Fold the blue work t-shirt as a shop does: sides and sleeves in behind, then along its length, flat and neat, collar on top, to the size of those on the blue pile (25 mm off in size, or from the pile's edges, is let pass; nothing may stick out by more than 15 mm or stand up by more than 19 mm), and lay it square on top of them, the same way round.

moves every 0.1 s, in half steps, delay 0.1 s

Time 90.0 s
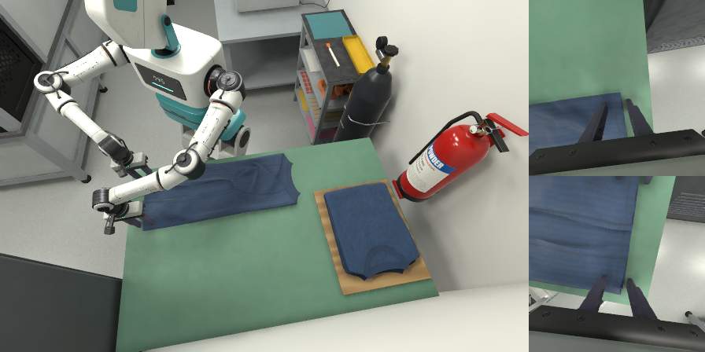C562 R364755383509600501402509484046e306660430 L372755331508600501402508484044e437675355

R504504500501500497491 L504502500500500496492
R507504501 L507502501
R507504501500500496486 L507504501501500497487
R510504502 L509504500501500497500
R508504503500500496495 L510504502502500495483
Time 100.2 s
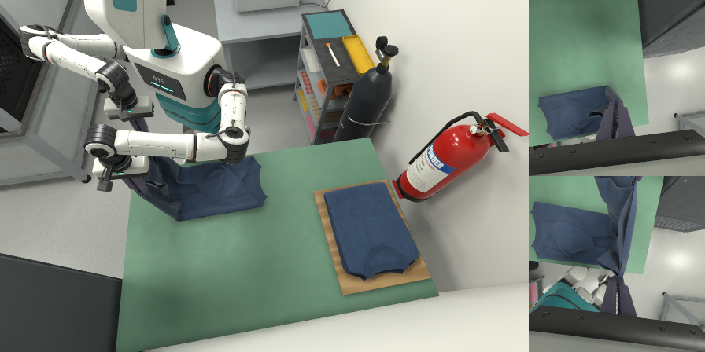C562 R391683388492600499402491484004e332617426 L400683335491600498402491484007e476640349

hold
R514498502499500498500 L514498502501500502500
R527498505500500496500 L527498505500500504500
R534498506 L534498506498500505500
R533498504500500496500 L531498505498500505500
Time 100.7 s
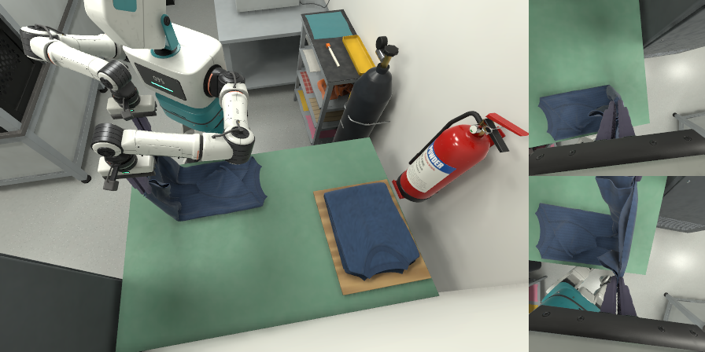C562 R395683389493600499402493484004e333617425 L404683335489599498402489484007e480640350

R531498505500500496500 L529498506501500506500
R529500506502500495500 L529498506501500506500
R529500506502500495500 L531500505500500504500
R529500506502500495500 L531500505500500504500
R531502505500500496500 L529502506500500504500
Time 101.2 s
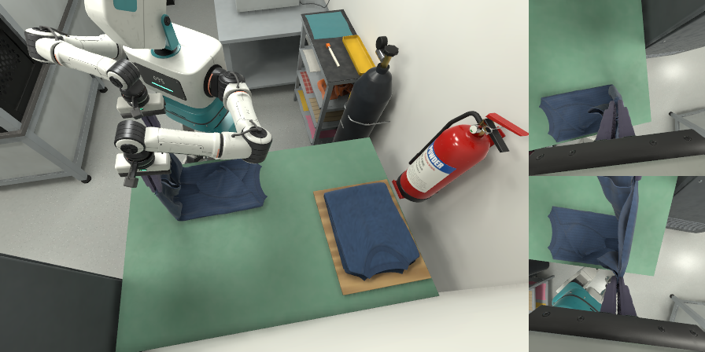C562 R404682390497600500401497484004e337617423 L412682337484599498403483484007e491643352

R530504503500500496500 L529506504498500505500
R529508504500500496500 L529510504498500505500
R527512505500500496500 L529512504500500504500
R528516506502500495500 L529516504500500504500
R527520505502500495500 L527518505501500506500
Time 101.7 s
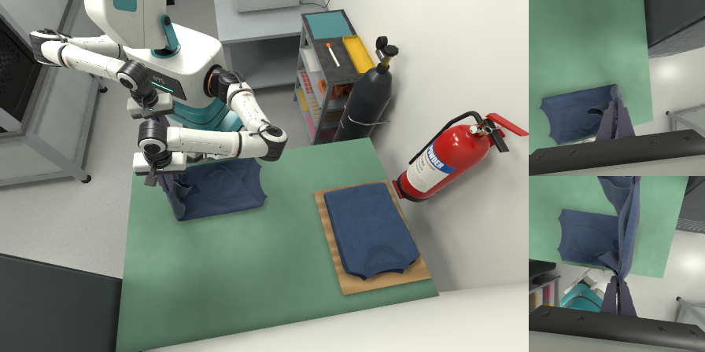C562 R412685391501600500401501484004e341617421 L420685338479598497404478485007e502646355

R529522504499500494500 L527520505499500507500
R527522505500500496500 L527520505
R515512504 L517512503499500503500
hold
hold
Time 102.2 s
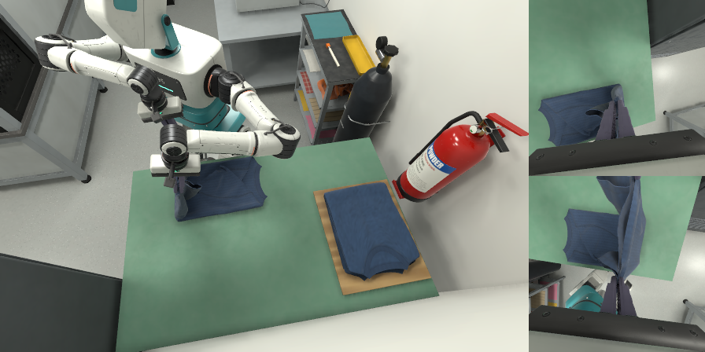C562 R417689392505600501401505484004e344620419 L426689339474597496405474485007e511650360

R500500500
hold
hold
hold
hold
hold
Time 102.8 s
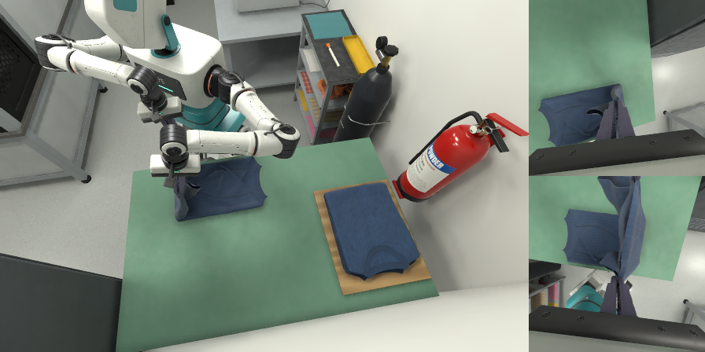C562 R417689392505600501401505484004e344620419 L426689339474597496405474485007e511650360

L498500501
B500500501
R498500501 L497500499 B500500502
B500500503
R497500499500502500500 L497500499500502500500 B500500504
R497500499 L496500500 B500500506
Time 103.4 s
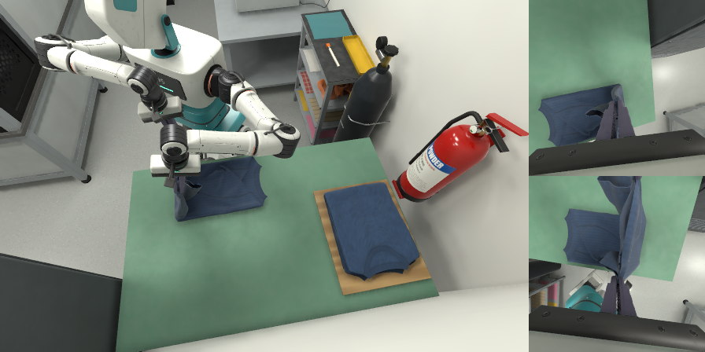C562 R418689392505600501402505483004e344620418 L426689339474597496405474484007e512650360

R496498500499502498500 L494500501 B500500507
R494498501499502498500 L491500500500502500500 B500500507
R494500501500502500500 L487500500 B500500508
R494502501500502500500 L487500500500502500500 B500500509
R492500501500504500500 L487500500500504500500 B500500511
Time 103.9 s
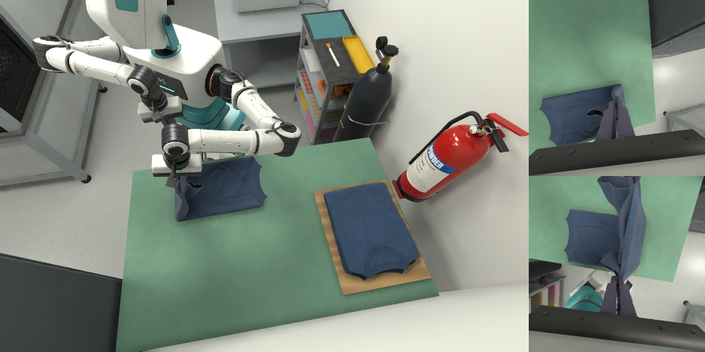C562 R418689392505600501402505483004e344619417 L427689339475597495405474483007e512650361

R491500500500504500500 L484500498500504500500 B500500512
R489500500500504500500 L482500499500504500500 B500500512
R489500500500504500500 L480500500500504500500 B500500513
R487500501500506500500 L478500500500504500500 B500500514
R486500502500506500500 L476500499500506500500 B500500515
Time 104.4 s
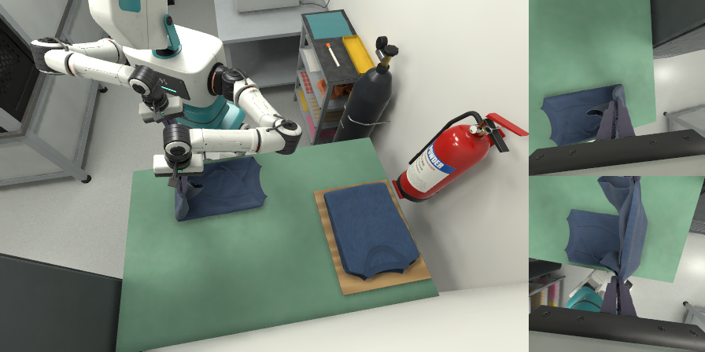C562 R419689392505600501402505482004e344619414 L428689339475597495405474483007e513650363

R486500501502506499500 L476500499500506500500 B500500516
R485500501502506499500 L474500499499506503500 B500500517
R485500501500506500500 L474500499499506503500 B500500517
R484500501500506500500e487490511 L472498499500506500500e477490489 B500500518
R481500500500506500500e487490511 L468498500500508500500 B500500519
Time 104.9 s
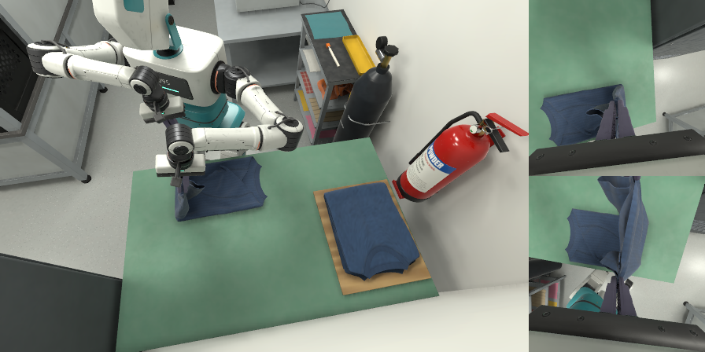C562 R419689392506600501402506482004e343619411 L429689339474596495405474482007e514649365

R481498500500508500500e485496507 L468498498500508500500 B500500520
R482498501500508500500 L468502497500508500500 B500500520
R480500502500508500500 L466502499500508500500 B500500521
R480500501500508500500 L465500499500508500500 B500500521
R480500501500508500500 L463498499500508500500 B500500522
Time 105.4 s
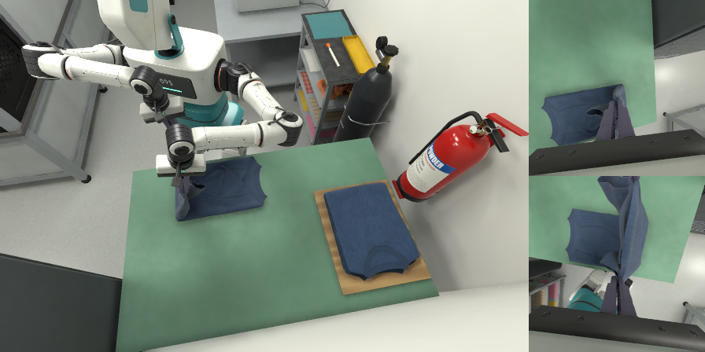C562 R420689392505600501402506481004e342617407 L430689339475597495405474482007e514647368

R480500501500508500500 L463500498500508500500 B500500522
R478500501500508500500 L463500498498508500500 B500500523
R478500502500508502500 L461500498498508500500 B500500523
R478500502500510500500 L461500499500508500500 B500500524
R476500502500510500500 L459500498500510500500 B500500524
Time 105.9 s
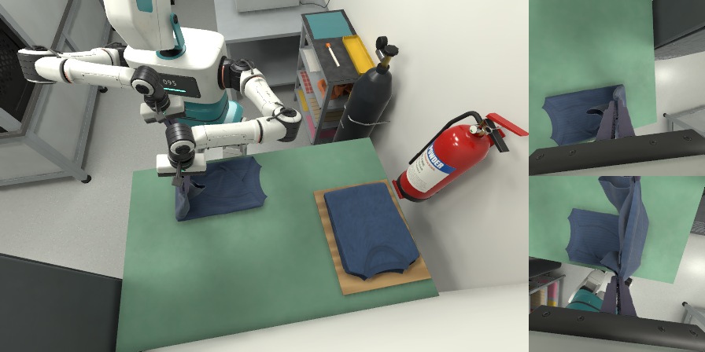C562 R420689392505600501402505481004e342617402 L430689339475597495405474481007e513646371

R476500501500510500500 L459500498500510502500 B500500524
R476500501500508500500 L458500499500510502500 B500500524
R476500500500508500500 L458498498500510500500 B500500525
R474500502500510500500 L458498498498508500500 B500500525
R474500502500510500500 L458500499498508500500 B500500525
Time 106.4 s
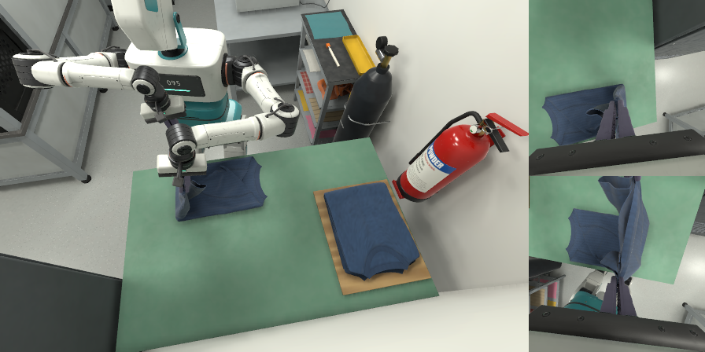C562 R420689392505600501402505480004e342617397 L431689339475597495405474481007e512646375

R476500501500510500500 L456500498500510500500 B500500525
R476500503502510502500 L456500497500510500500 B500500525
R474500502502510502500 L456500498500510500500 B500500525
R474500502500510500500 L456500499500510502500 B500500525
R474498501500510500500 L456500499500510502500 B500500525
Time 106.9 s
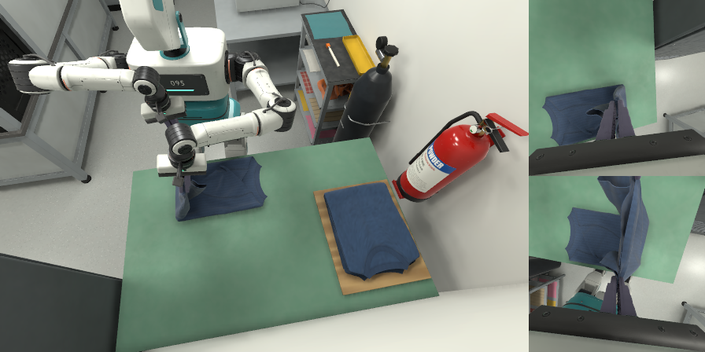C562 R420689392505600501402505480004e342617391 L431689339475597495405474481007e510645380

R476498501500510500500 L456500498500510500500 B500500524
R476500500500510500500 L456500497500510500500 B500500524
R476500502500510500500 L458500498498510500500 B500500524
R476500501500510500500 L458500498498510500500 B500500524
R476500501500510500500 L458498499500510500500 B500500523
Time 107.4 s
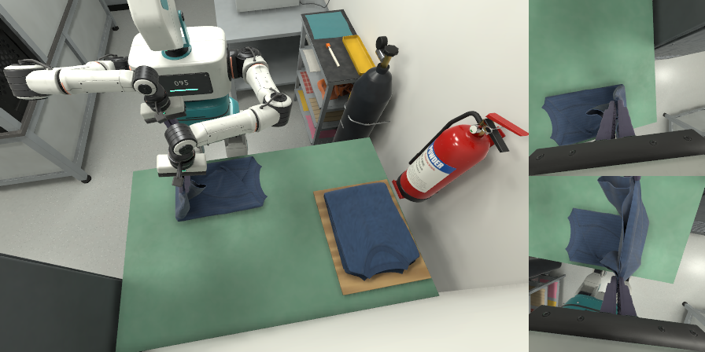C562 R420689392505600501402505481004e342617386 L430689339475597495405474481007e507644384

R476500501500508500500 L458500498500510500500 B500500523
R475500502500508500500 L460500498500508502500 B500500523
R477500502500510500500 L462500499500508502500 B500500522
R477500502500510500500 L460500498500510500500 B500500521
R477500501500508500500 L460500497500510500500 B500500521
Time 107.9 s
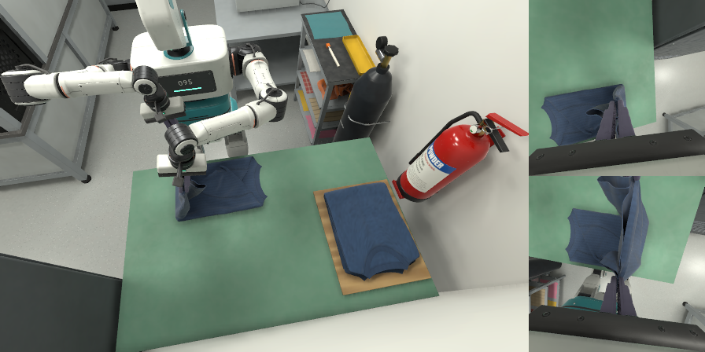C562 R420689392505600501402505481004e342617381 L430689339474596495405474482007e504644388

R477500501500508500500 L461500499498508500500 B500500520
R479500501500508500500 L465498500498508500500 B500500519
R481500501500508500500 L465498499500508500500 B500500519
R481500501500508500500 L465500499500508500500 B500500519
R481500501500508500500 L467500499500506500500 B500500518
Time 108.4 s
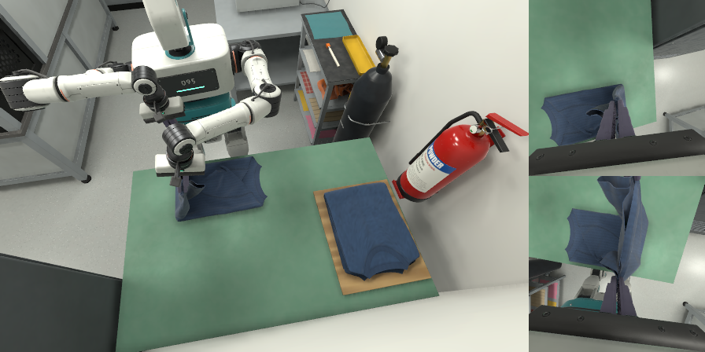C562 R419689392505600501402505481004e342618377 L429689339475597495405474482007e500643392

R482498503500508500500 L469500499500506500500 B500500516
R482500503500508500500 L469500498500508500500 B500500515
R483500501500506500500 L469500498500508500500 B500500515
R483500500500506500500e484498509 L473500499500506500500 B500500514
R485500501502506501500e484496509 L475500499497506501500 B500500513
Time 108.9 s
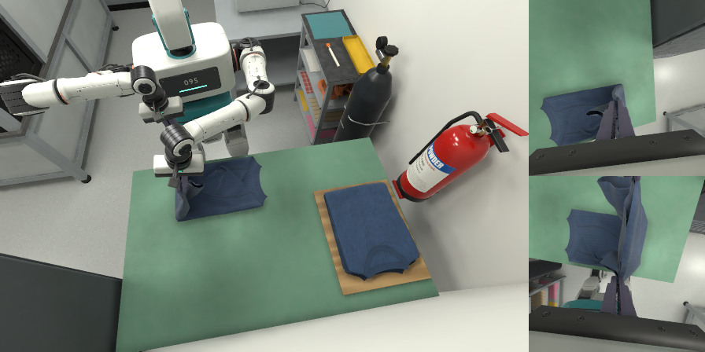C562 R419689392506600501402506482004e342618374 L428689339475597496405474483007e495643395

R487500501500506500500e486500508 L477498500497506501500 B500500512
R487500501500506500500 L477500499500504500500 B500500512
R487500501500504500500 L477500499500504500500 B500500511
R489500500500504500500 L481500499500504500500 B500500509
R491500501500504500500 L483500499500504500500 B500500508
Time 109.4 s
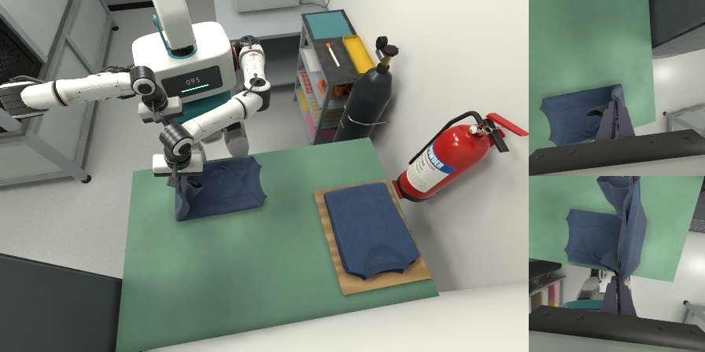C562 R418689392505600501402505483004e342619372 L428689339474597495405474483007e492643398

R491500501500504500500 L483500499500504500500 B500500507
R491500500 L485500500500504500500 B500500506
R491498500500502500500 L487500499 B500500505
R493498501500504500500 L489500500500502500500 B500500505
R496500500 L491500500
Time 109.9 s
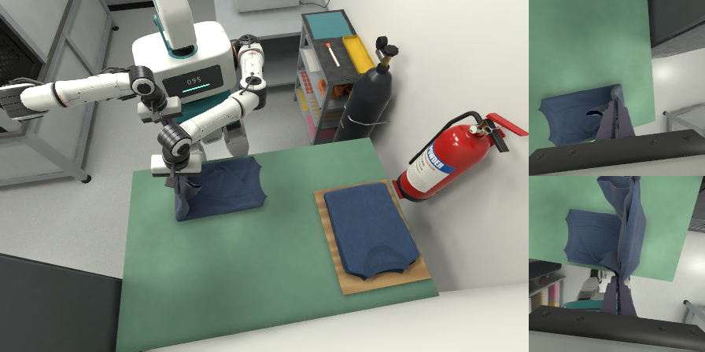C562 R418689392505600501402505484004e342619370 L427689339474597496405474484007e489642399

R496500500 L494500499500502500500 B500500502
R496500500 L494500499500502500500
R497500501500502500500 L494500499
hold
L497500501
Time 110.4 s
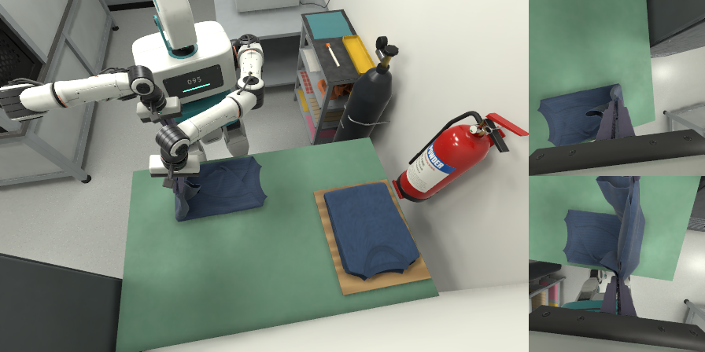C562 R417689392505600501401505485004e341620370 L425689339474597496405474485007e487642400

R500500500
hold
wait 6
Re506522483
Re510542469
Re512546468
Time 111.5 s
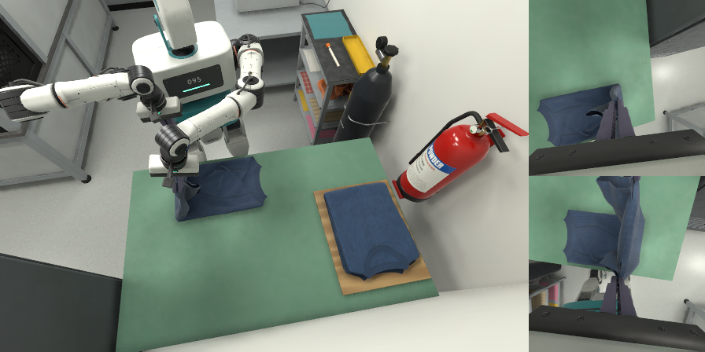C562 R417689392505600501401505485004e342621369 L425689339474597496405474485007e487642400

Re515546472
Re517546473
Re519548473
Re522548475
R505506503e525540479 L505506503
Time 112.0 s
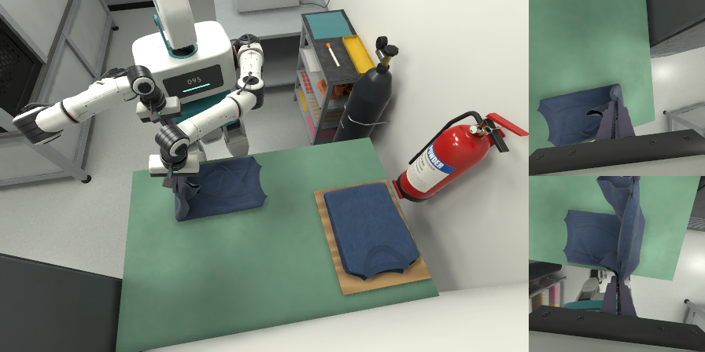C562 R417689392505600501401505485004e346634361 L425689339474597496405474485007e487642400

R516516503499502502500e530522483 L516516503501498498500
R526524505 L527524504
R529526504499502502500 L531526505500498500500
R528526506499502502500 L528526506500498500500
R527528508501502503500 L526526505503498499500
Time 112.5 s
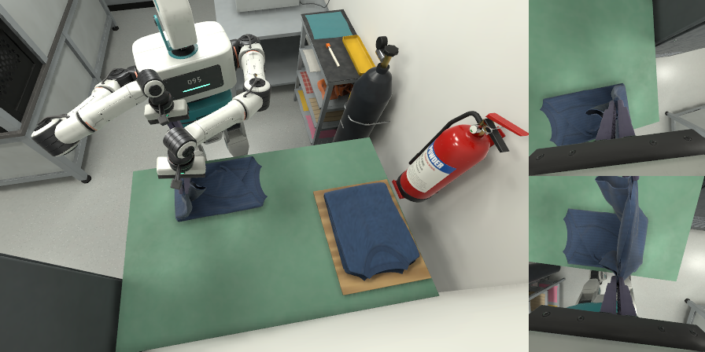C562 R422694393504600500401504486004e355640357 L430694340475597496405475484007e493645400

R528528506499502502500 L528526506503498499500
R527526504499504502500 L528526506501496498500
R526524505 L528526506
R525526507499502502500 L526526505501498498500
R526526505499502502500 L526526505502498496500
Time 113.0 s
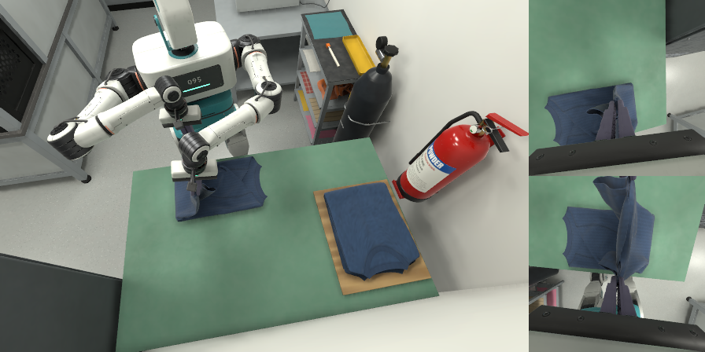C562 R429701395501600500401501488004e365642355 L437701342476597496405476481007e502649401

R526524505 L526526505
R526524505499502502500 L528526506501498498500
R526526505499504502500 L526524505501496498500
R526526505 L526524505
R526524505499502502500 L526526505501498498500
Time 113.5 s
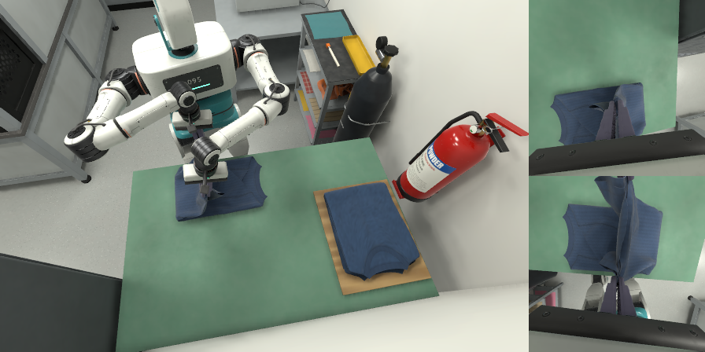C562 R436708396498600499400498491004e375644354 L445708343478598496405478478007e508652402

R526524505501502503500 L527526504503498499500
R526526505501502503500 L526524505503498499500
R524526505499504502500 L526524505500496500500
R524524505 L523524506500496500500
R525524507499502502500 L524524505
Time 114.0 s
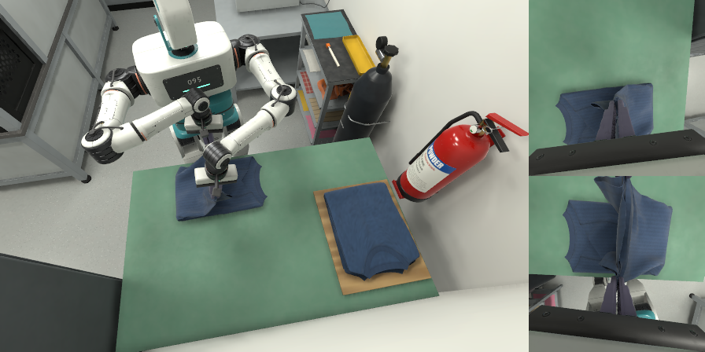C562 R443715398496600500400496493004e384647355 L452715345479598497405479476007e514656404

R525524507499504502500 L526526505501498503500
R526524505499504502500 L526526505501496503500
R524524505499504502500 L526524505499496502500
R524524505499504502500 L523524506499498502500
R524524505 L524524505501496503500
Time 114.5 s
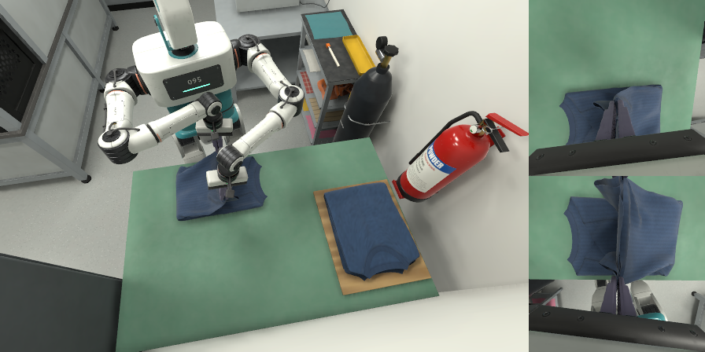C562 R450722399494600499400494496004e393650356 L459722346478597496406478473007e521660407

R523524506499502502500 L524524505
R523524506499504502500 L523524506501498503500
R524524505499504502500 L524524505501496503500
R524524505499504502500 L522524504
R522522504499504502500 L522524504500496500500
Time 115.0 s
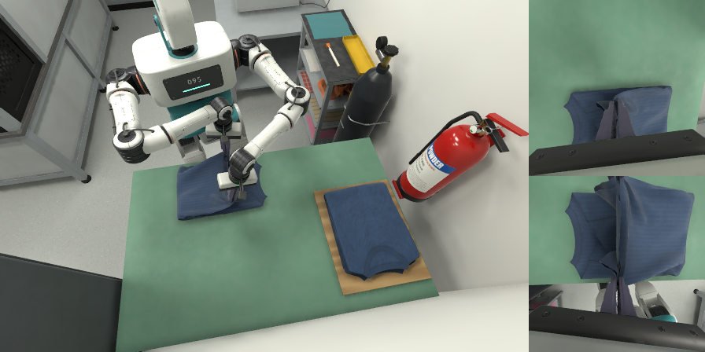C562 R457729401492600499400492499004e401653359 L465728348476597496408476470007e526664411

R522522506499504502500 L522522506501496503500
R522520506499502502500 L522520506
R522520504500500504500 L521520503498500504500
R521520503500500504500 L521522503498500504500
R521520503498500504500e525522514 L522520504500500504500
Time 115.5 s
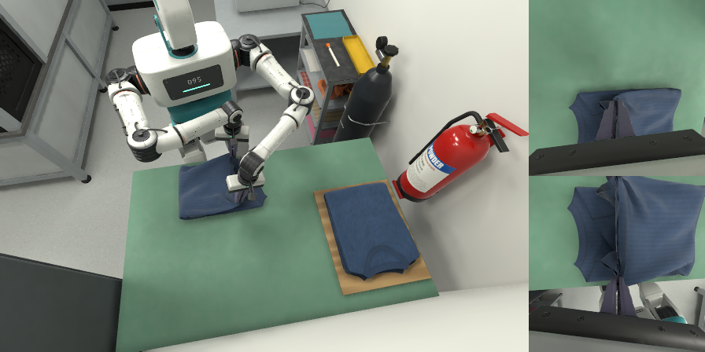C562 R463735402488599498401488501004e408657362 L471735349474596496409474468007e530667414

R520520505498500504500 L520518505500500504500
R520518505 L518518504500500504500
R518518504498500504500 L518518504498500504500
R518520504 L521520503498500504500
R518518504498502504500 L521520503500500504500
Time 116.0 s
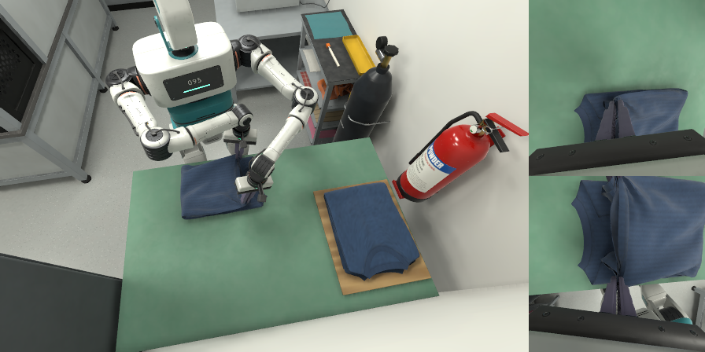C562 R468740403484599497401484501004e415661366 L477740350470595495410470468007e534671418

R519516502500502504500 L519518502500498504500
R516514503 L514512502498500504500
R508508502499500502500 L506506501499500502500
hold
L500500500
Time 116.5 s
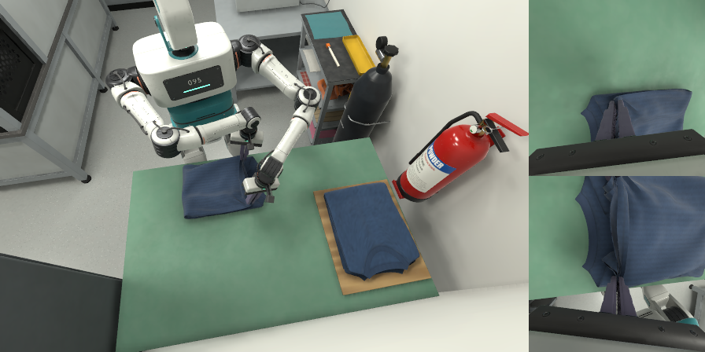C562 R472744404481598497402481502004e420664370 L481744350466594495411466468007e537674421

hold
hold
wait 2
R504504500501498498500 L504504500498502504500
R508508502503494499500 L508508502497506505500
R512512503503494499500 L513510501497506507500
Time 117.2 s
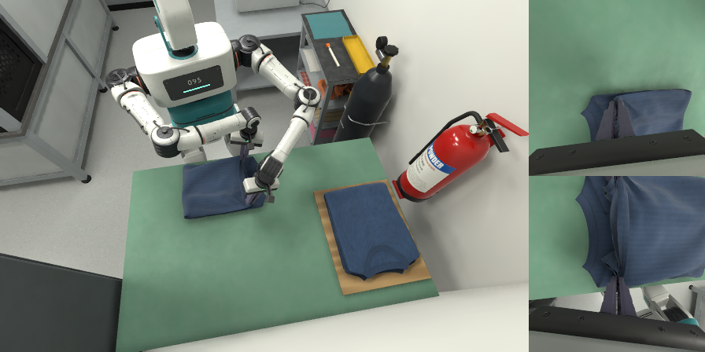C562 R472744404482598497402482501004e420664370 L481744350466594494411466469007e537674422

R513512501501494498500 L511510501495506506500
R513510501501494498500 L512512503495506506500
R512510503501494498500 L510512502497506507500
R512510503501494498500 L511512501497506507500
R513510501501494498500 L511510501497506507500
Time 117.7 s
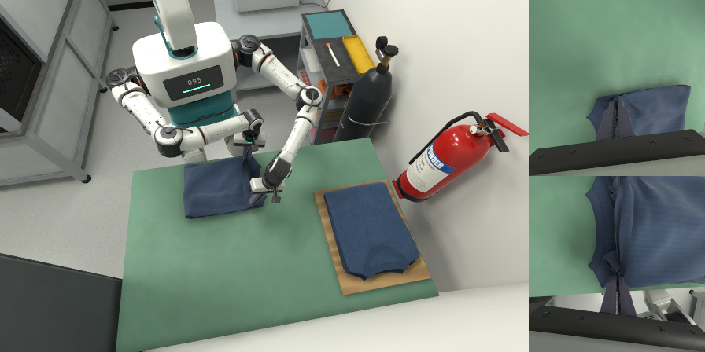C562 R475747404483598497402483495004e422666372 L484747351459591493412459475007e539678425

R513510501502492496500 L513510501497506507500
R510510502 L512510503497506507500
R506506501501496498500
hold
L500500500
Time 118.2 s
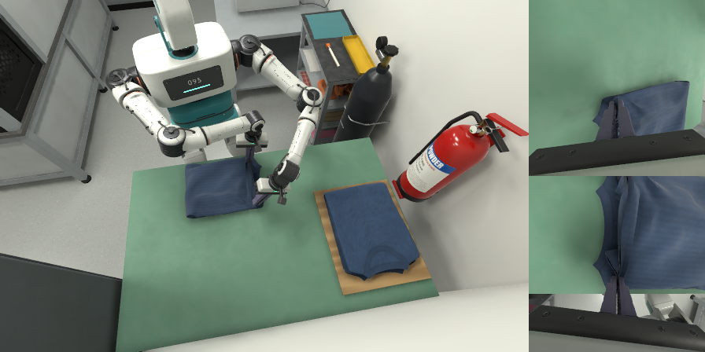C562 R478750405485599497402485490004e423667373 L487750351453588493414453481007e541680427

hold
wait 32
R502500501500500500518 L504498502500500500515
R504498502 L508496502
R505498503 L509496500
R504500500 L509496500
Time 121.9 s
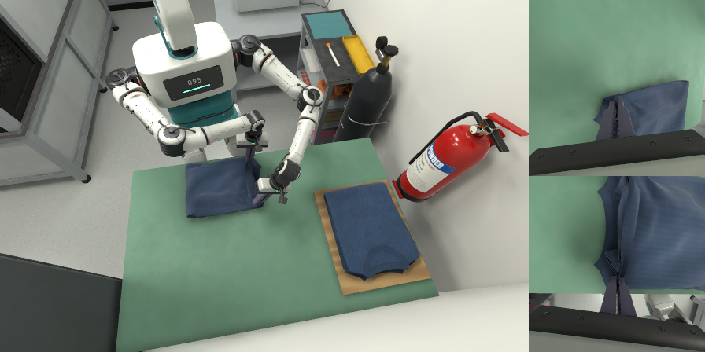C562 R479749405485599497402485489013e423667373 L488749352454588493414453481007e541680428

R503500499 L506496501
R504500500 L504498502499500497500
R506500501502498496500 L502502501500502491500
R510502502501496494500 L504504500501504483500
R514502502502496492500 L511502501503504479500
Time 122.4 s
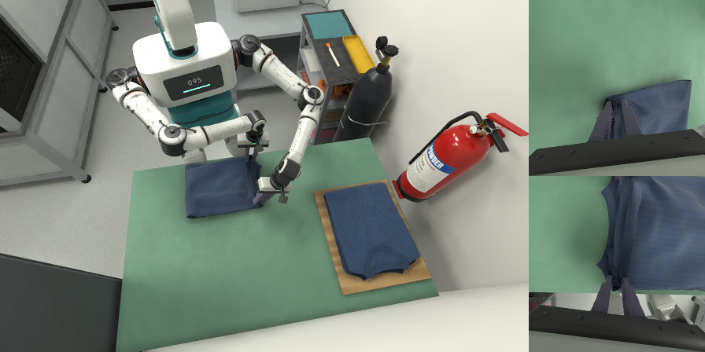C562 R480749405486599498402486488022e424667373 L489749352458590493412457482022e541679428

R518502504502496490500 L520500505504504478500
R521500503502496490500 L522498504501504478500
R521500503502496490500 L521500503501504478500
R521500503502498490500 L521500503502502481500
R520500505502498490500 L521500503502502486500
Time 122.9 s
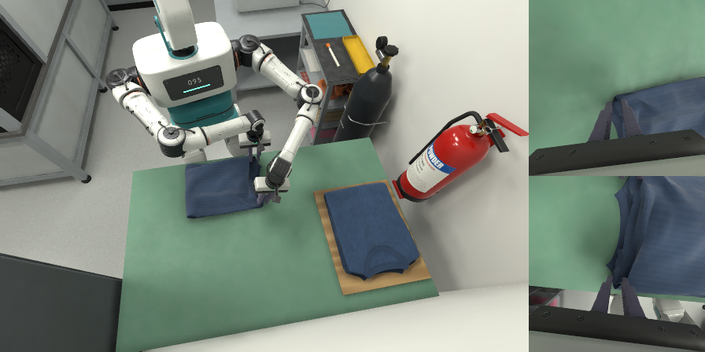C562 R485750406495600499401495485022e423668373 L494749353476597496404476484022e540674424

R520500505502500490500 L521500503502500486500
R521500503501500489500 L518502504502500486500
R519500502501500489500 L516500503502500486500
R519500502502500490500 L518500504501500487500
R516500503502500490500 L518500504501500487500
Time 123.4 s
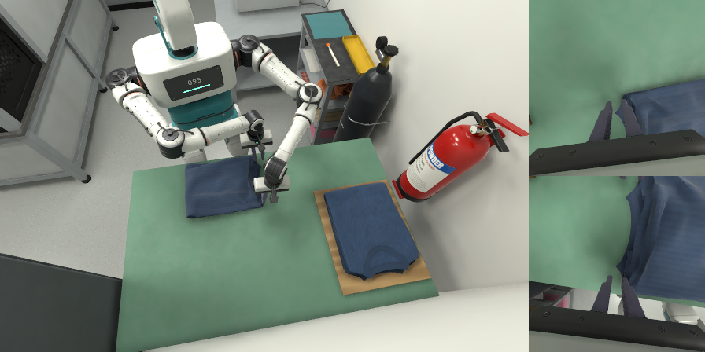C562 R491750407505600501401505484022e422668372 L500749353490599498402489484022e538671422

R514498502502500490500 L516500503503500488500
R513492501502500492500 L513494501502500490500
R509484500501500494500 L511486501
R508472502501500494500 L510472502502500496500
R508462502501500494500 L510462502502500496500
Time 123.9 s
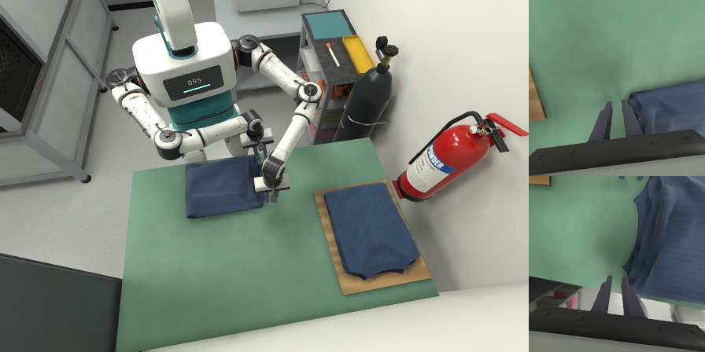C562 R494748407512599502402512484022e420668371 L503748354497600499401497484022e538669421

R506454501501500494500 L508454502
R506452501501500494500 L508454502501500498500
R504470502 L504470500
R500490500
hold
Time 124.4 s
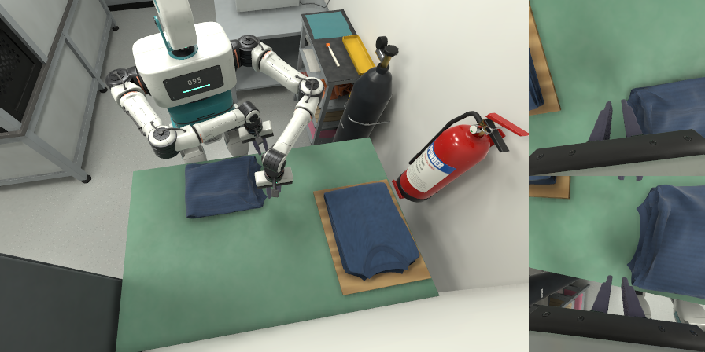C562 R495737407517598503403517484022e419663369 L505737354500600500401500484022e539664422

R500500500
R494500499500500500503 L497500501500502500508
R466494493499500502500 L483496503498514499500e497492497
R437490484499500502506 L466492506497528501515e497488497
R423488480500500504500 L459490508498534504500
